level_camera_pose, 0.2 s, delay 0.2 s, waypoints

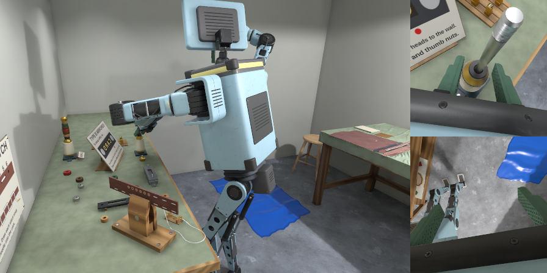R 85 83 1736, 0 100 0, 54 0 84, 110. L -377 493 1452, -56 71 43, 62 1 79, 43. Base. Camera 625, 1 33 94, 100 -2 0
R521521684500600500554500584110 L406623613444571543562501579043 B500500500

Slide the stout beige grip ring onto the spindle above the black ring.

hold
